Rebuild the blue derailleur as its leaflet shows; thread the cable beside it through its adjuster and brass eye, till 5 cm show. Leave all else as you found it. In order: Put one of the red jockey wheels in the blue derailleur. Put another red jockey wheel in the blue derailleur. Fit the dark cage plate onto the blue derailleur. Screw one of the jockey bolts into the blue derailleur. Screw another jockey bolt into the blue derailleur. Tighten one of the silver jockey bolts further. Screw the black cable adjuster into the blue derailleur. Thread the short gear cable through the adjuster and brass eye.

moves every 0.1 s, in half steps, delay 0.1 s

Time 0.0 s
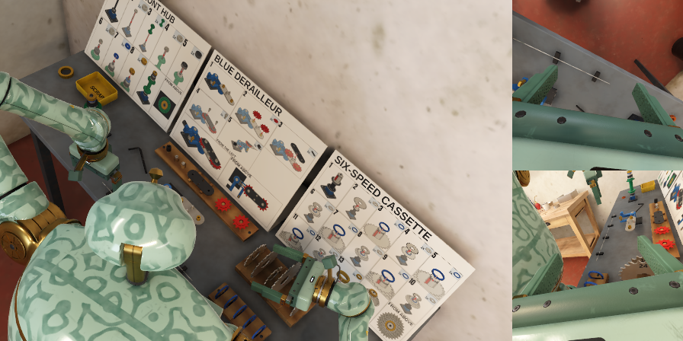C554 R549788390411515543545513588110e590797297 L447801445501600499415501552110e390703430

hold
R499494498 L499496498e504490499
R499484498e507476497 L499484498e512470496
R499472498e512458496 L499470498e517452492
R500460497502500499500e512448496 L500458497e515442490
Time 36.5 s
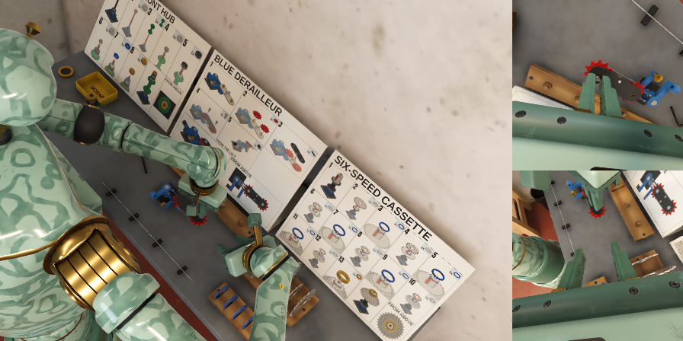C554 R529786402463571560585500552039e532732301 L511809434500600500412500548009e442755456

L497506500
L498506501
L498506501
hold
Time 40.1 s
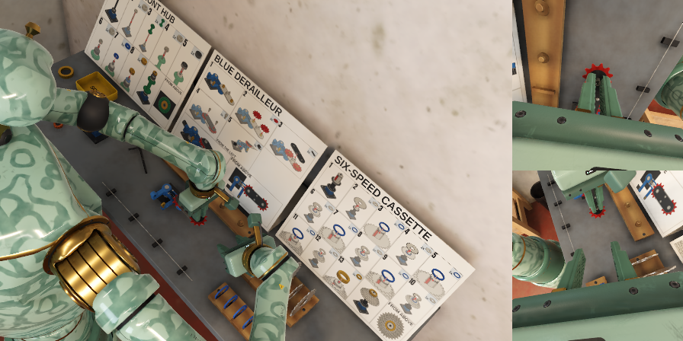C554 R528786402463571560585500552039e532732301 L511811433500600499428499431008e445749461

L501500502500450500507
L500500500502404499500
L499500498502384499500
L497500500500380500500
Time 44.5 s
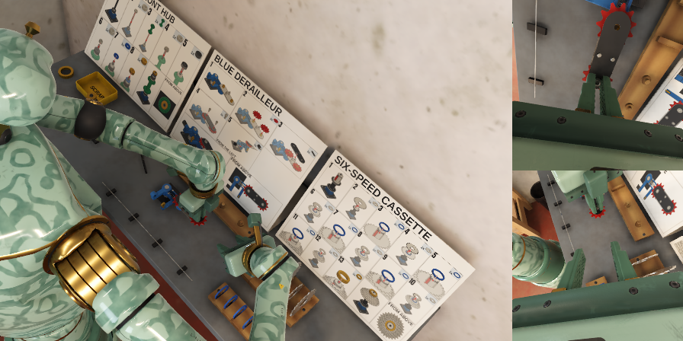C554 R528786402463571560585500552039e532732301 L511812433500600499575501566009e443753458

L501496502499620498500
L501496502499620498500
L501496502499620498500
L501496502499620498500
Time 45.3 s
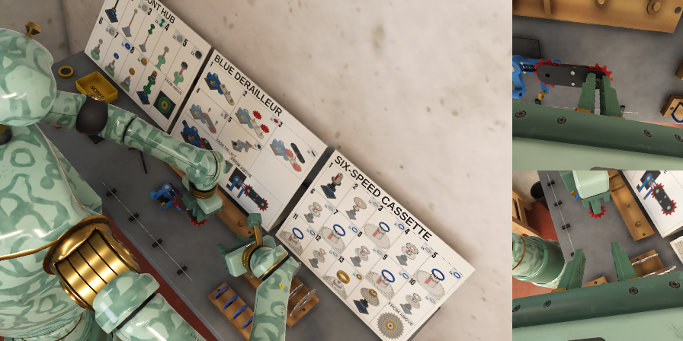C554 R528786402463571560585500552039e532732301 L511812433500600499558499419008e444751460

L501496502499620498500
L501496502499620498500
L501496502499620498500
L501496502500612500500
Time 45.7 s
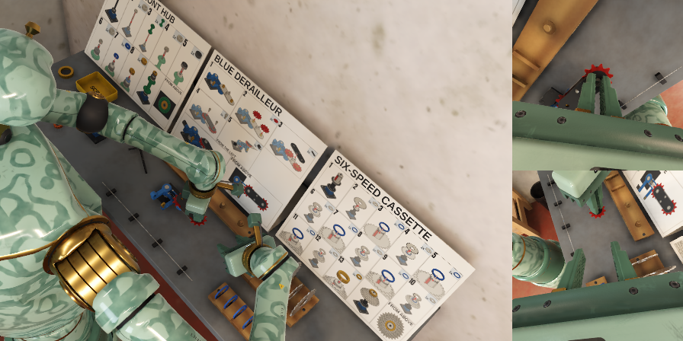C554 R528786402463571560585500552039e532732301 L511812433500600499464499407008e444750461

L501496502500572500500
hold
L501496502500504500500
hold
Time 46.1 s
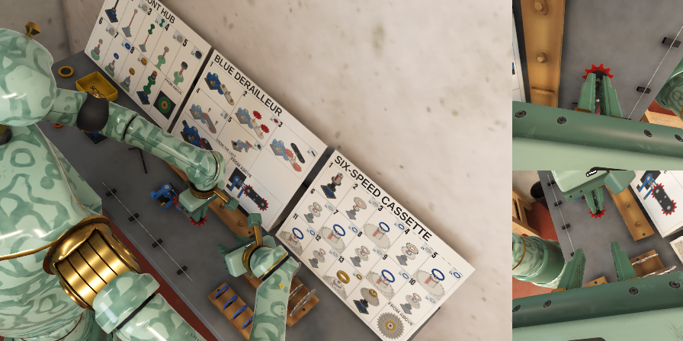C554 R528786402463571560585500552039e532732301 L511812433500600499428499430008e444749461

L501496502502492499510
L501496502502450499507
L501496502500404500500
L500500500500382500500
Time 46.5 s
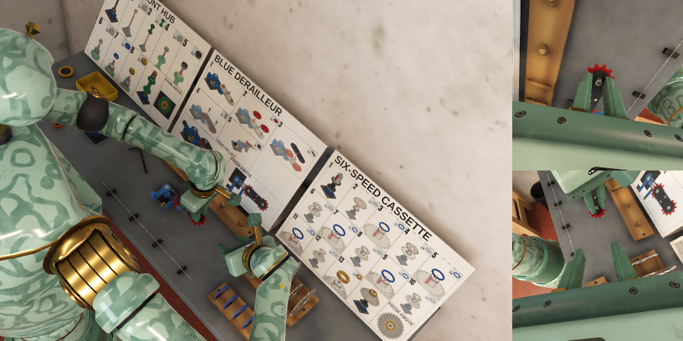C554 R529786402463571560585500552039e532732301 L511812434500600500447500415015e444749461

L499500498500380500500e501500502
L499500498500380500500
L498498501501380502500
L499498498501380502500
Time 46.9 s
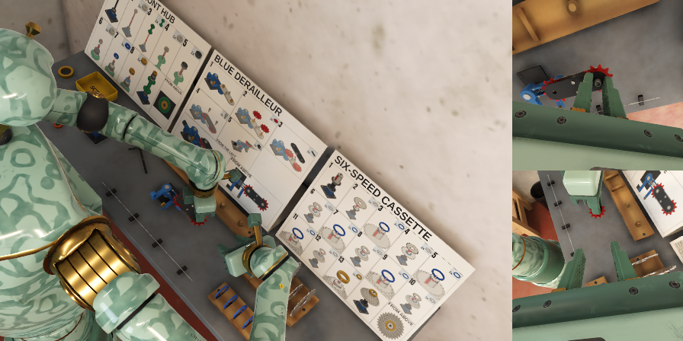C554 R528786402463571560585500552039e532733301 L511812434500600499532499405015e444750461

L499500498503380500500
L499500498502380499500
L500500500500378500500
L498500501500380500500
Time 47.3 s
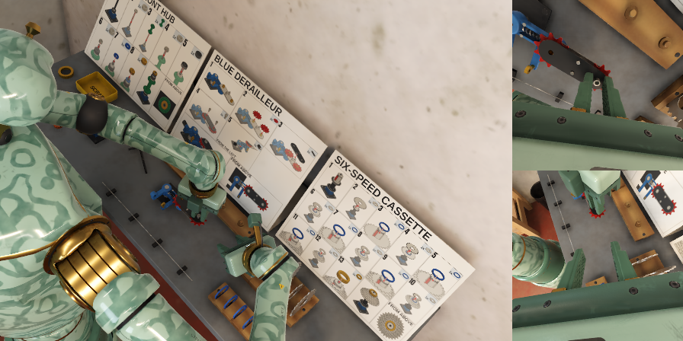C554 R529786402463571560585500552039e532733301 L511812433501600499594499466015e444751460

L500498500501380502500
L500498500501380502500
L499500498501378502500
L497500500502378499500
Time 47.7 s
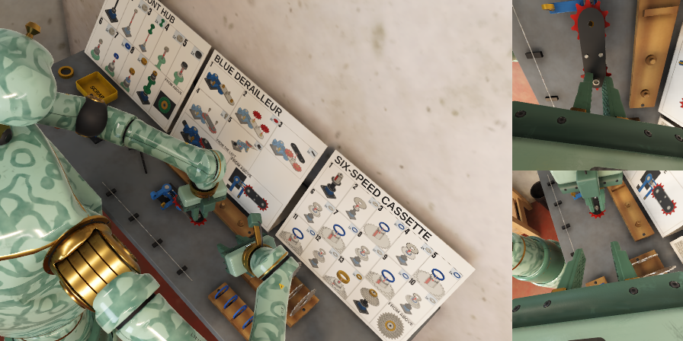C554 R529786402463571560585500552039e532732301 L511812433500600499586500552015e444751459

L498500501502380499500
L498500501500380500500
L499500498500380500500
L499498498501380502500
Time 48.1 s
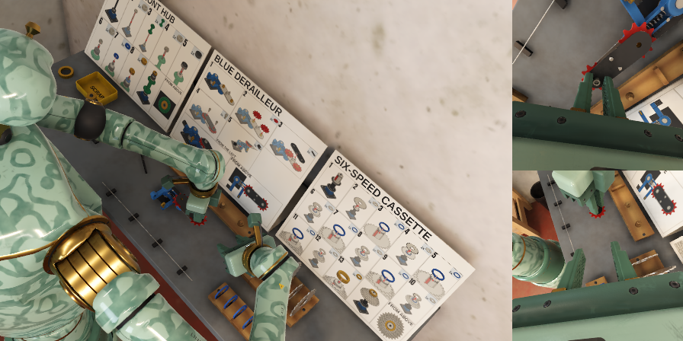C554 R528786402463571560585500552039e532733301 L511812434501600499524500597015e443753458

L500498500501380502500
L500500500500380500500
L499500498502378499500
L497500500502378499500
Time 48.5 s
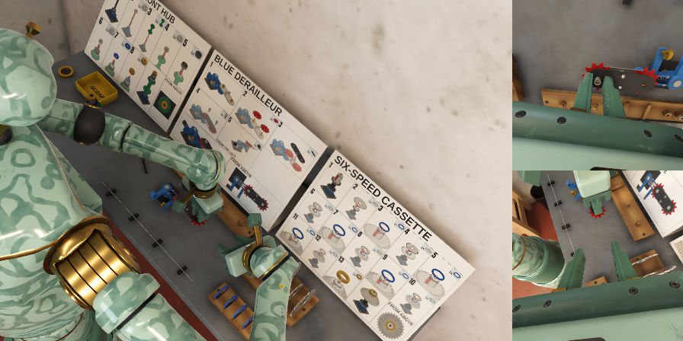C554 R529786402463571560585500552039e532733301 L511812434500600499431501572015e442755456

L497500500500380500500
L500500500500380500500e498504491
L500498500501388502500
L500498500501428502500
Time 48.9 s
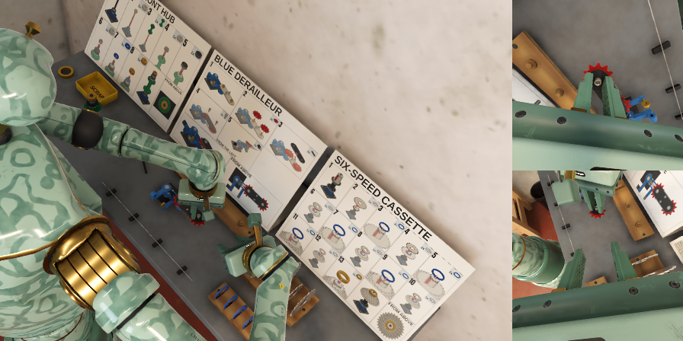C554 R529786402463571560585500552039e532732301 L511812434500600499400500492015e441757454

L499500498500474500484
L499500498502498499500
L498500501502512499500
L500500500500554500500
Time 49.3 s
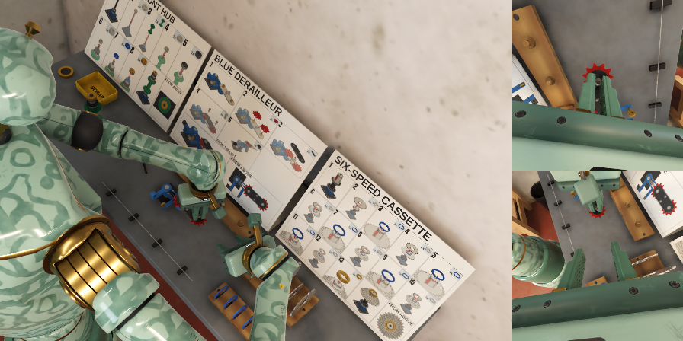C554 R528786402463571560585500552039e532732301 L511812433500600500404500472009e441757453

L500500500500596500500
L500500500499616498500
L500500500497620500500
L500498500498620501500
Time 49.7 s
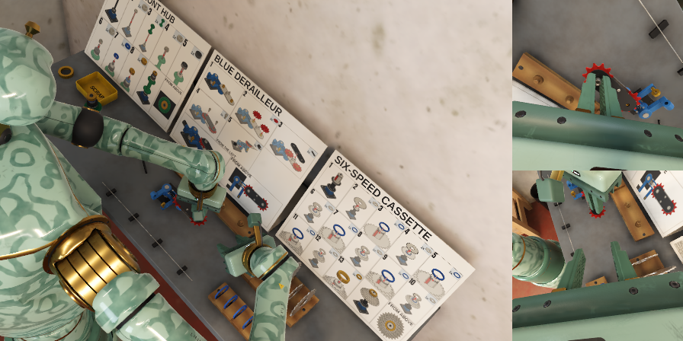C554 R528786402463571560585500552039e532732301 L511812433500600500404500529009e442756454

L500498500500620500500
L500498500500622500500
L501498502500620500500
L501498502500620500500
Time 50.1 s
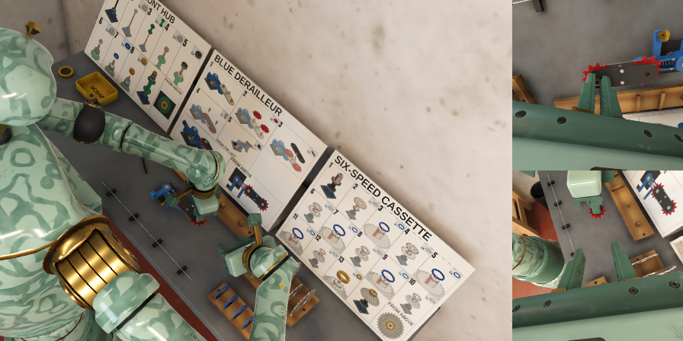C554 R528786402463571560585500552039e532732301 L511812433500600500474500597009e442754456

L501498502500620500500
L501498502500620500500
L501498502497620500500
L501498502497620500500
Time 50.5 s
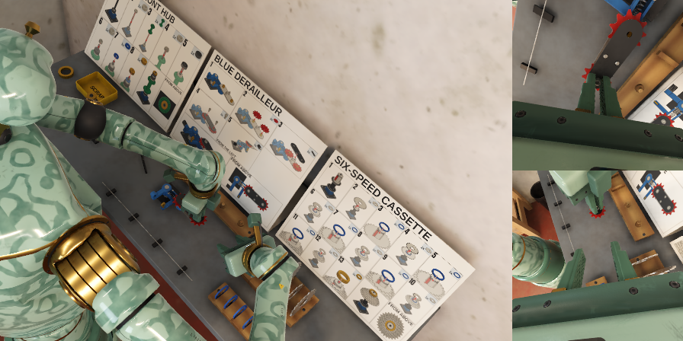C554 R528786402463571560585500552039e532732301 L511812433500600500559500581009e443753458

L501498502500620500500
L501498502502620499500
L501498502499620498500
L501498502499620498500
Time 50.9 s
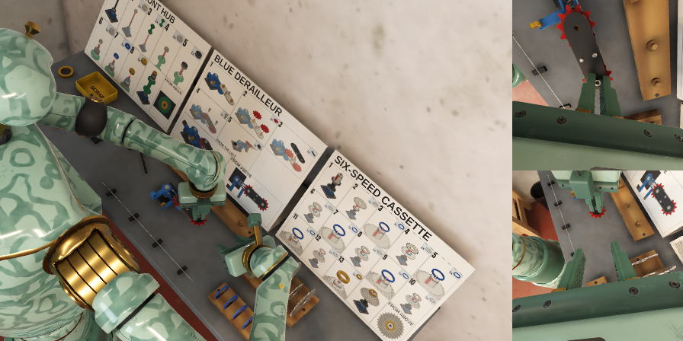C554 R528786402463571560585500552039e532732301 L511812433500600499600500505009e443751459

L501498502499620498500
L501496502499620498500
L501496502499620498500
L501496502499620498500
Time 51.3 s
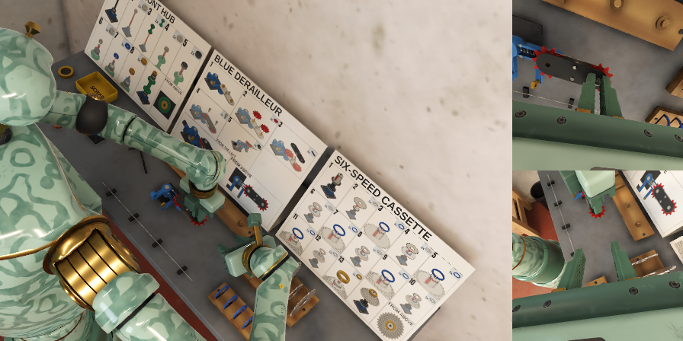C554 R528786402463571560585500552039e532732301 L511812433499600499567500426009e444750460

L501496502499620498500
L501496502499620498500
L501496502499620498500
L501496502499620498500
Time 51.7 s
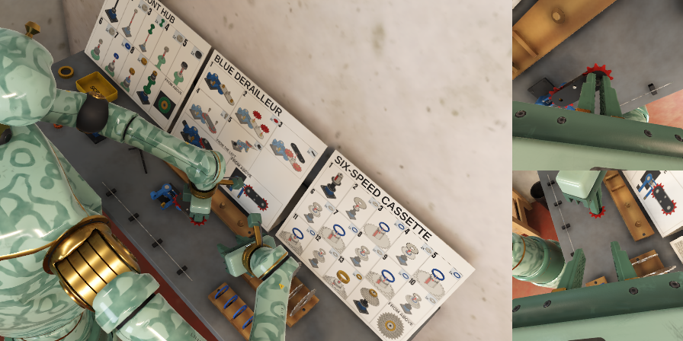C554 R529786402463571560585500552039e532732301 L511812433499600499485499401009e444750460

L501496502499612498500
L501496502499570498500
L501496502500526500500
hold
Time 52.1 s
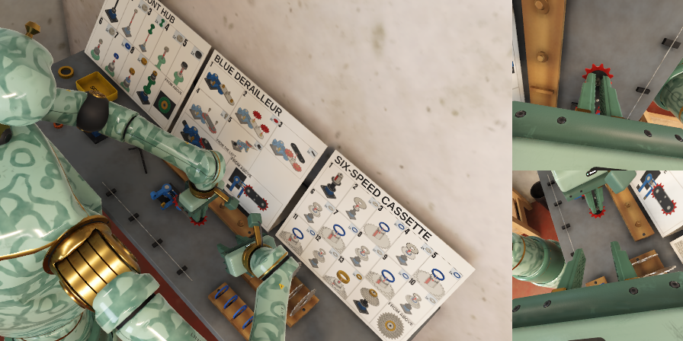C554 R529786402463571560585500552039e532732301 L511812433500600499428499430009e444749461

hold
L501496502502450499510
L501496502502400499507
L500498500502378499500
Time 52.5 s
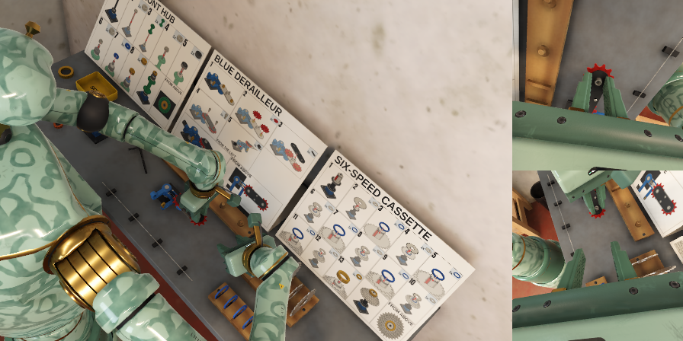C554 R529786402463571560585500552039e532732301 L511812434500600499446499416019e444749461

L500500500500378500500
L499500498500380500500
L499500498501380502500
L499500498501380502500e501500502
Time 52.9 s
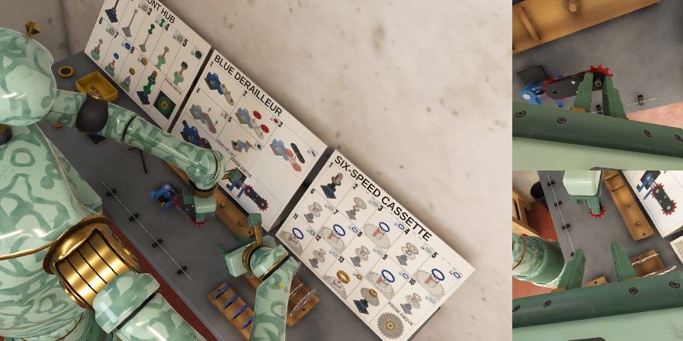C554 R529786402463571560585500552039e532732301 L511812433500600499532499405016e444750460

L500500500502378499500
L498498501502378499500
L497498500500380500500
L499500498501380502500
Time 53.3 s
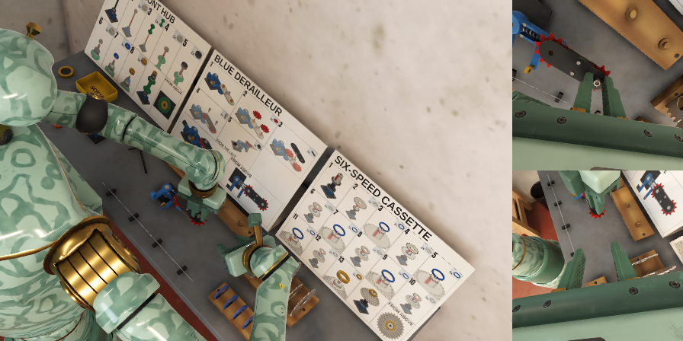C554 R529786402463571560585500552039e532733301 L511812434501600499590499456016e444751461

L500500500501380502500
L500498500500380500500
L498498501500378500500
L497500500501378502500
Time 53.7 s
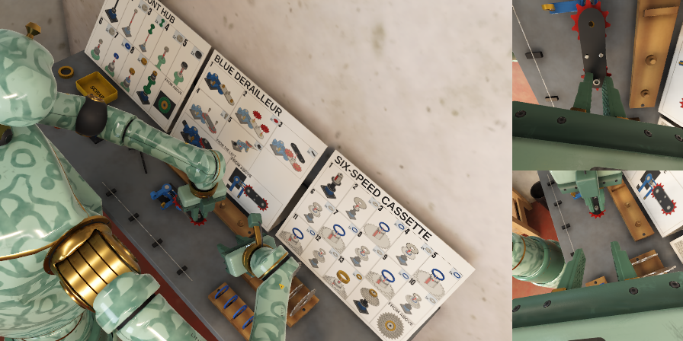C554 R529786402463571560585500552039e532733301 L511812434501600499585500552016e443752460

L499500498501380502500
L500500500502380499500
L500500500502380499500
L498500501500378500500
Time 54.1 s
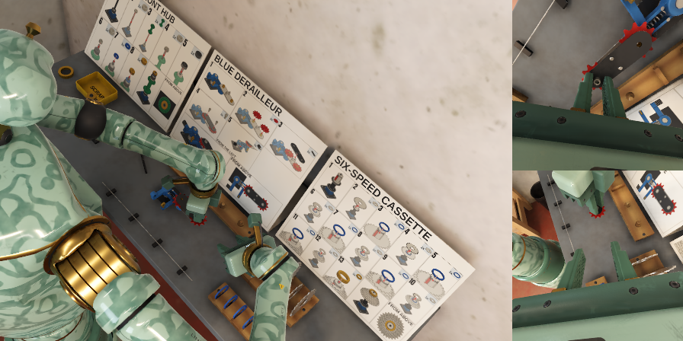C554 R529786402463571560585500552039e532733301 L511812433500600500524500597016e443753458

L499500498500378500500
L499498498501380502500
L499498498501380502500
L499500498500380500500
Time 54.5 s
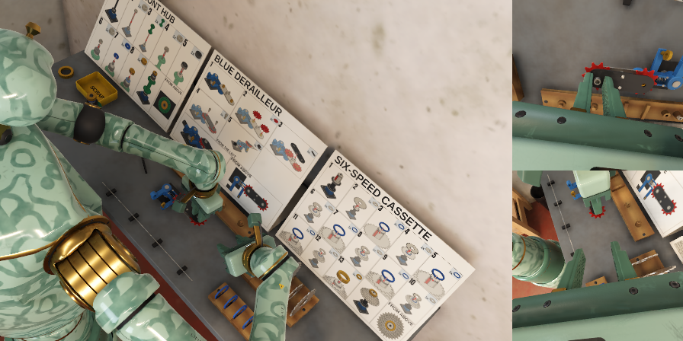C554 R529786402463571560585500552039e532733301 L511812433500600500431500572016e442755456

L498500501502380499500
L500500500502380499500
L499500498503388500500
L500498500501428502500
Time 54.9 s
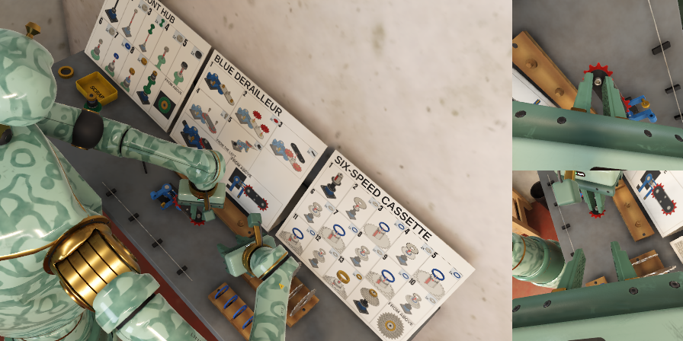C554 R528786402463571560585500552039e532733301 L511812434500600499400500492016e441757454

L500500500500474500484
hold
L498500501500512500500
L500500500500554500500e502490512
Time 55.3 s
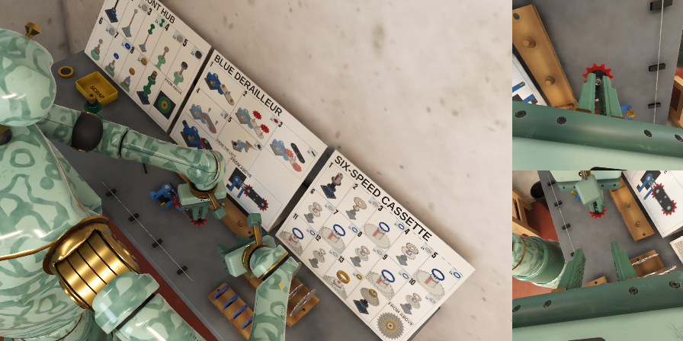C554 R528786402463571560585500552039e532733301 L511812433500600499404500471009e441758453

L500500500499596498500
L500500500499618498500
L500500500500620500500
L500500500500620500500
